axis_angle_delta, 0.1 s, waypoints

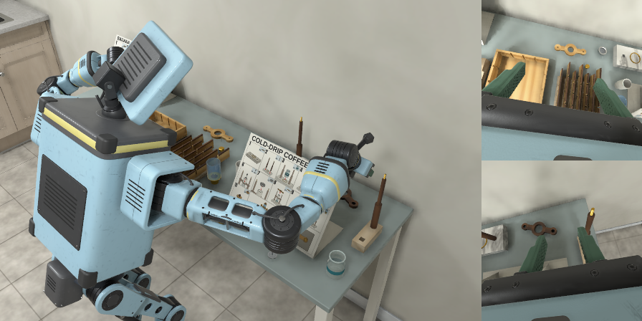R 619 -546 299, 71 -1 -70, -2 -100 0, 50. L 485 349 368, 69 -2 -72, -3 -100 1, 110. Base. Camera -454 -1025 1207, 57 55 -61, 68 -74 -3

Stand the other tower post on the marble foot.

right position: -1.3 -5.5 -0.8; rotation: 0.13 0.88 -0.46 1.6
left position: 0.0 -0.1 0.0; rotation: 0.17 -0.38 -0.91 0.4
base: 0.0 0.0 0.0
